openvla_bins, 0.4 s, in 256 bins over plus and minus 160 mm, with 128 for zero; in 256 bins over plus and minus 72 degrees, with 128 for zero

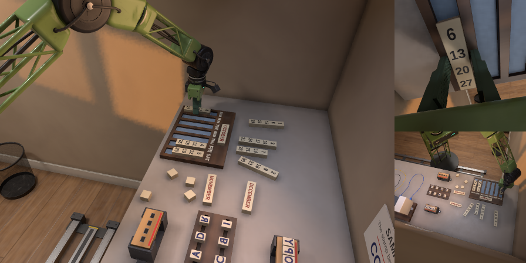R 0 -84 1167, 0 77 64, -24 62 -75, 32. Base. Camera 702, 0 -77 -64

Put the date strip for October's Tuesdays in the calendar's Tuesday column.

137 115 114 127 130 125 78 128 128 128
